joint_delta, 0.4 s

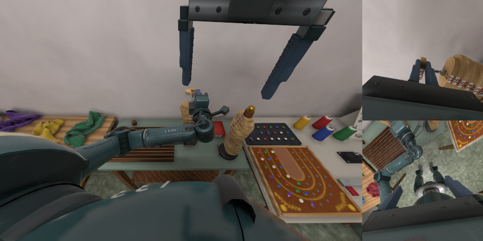R joints 134 13 -85 97 -45 98 -91, 288 15 1340, 0 0 -100, 0 -100 0, 110. L joints 44 18 -68 105 -42 -93 -13, 561 100 1128, 94 33 1, 1 0 -100, 13. Torso joints 503. Base. Head 18 46. Camera 106 25 1432, 66 22 -72, 32 -95 0

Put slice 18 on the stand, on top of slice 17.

L501499496496500501505495
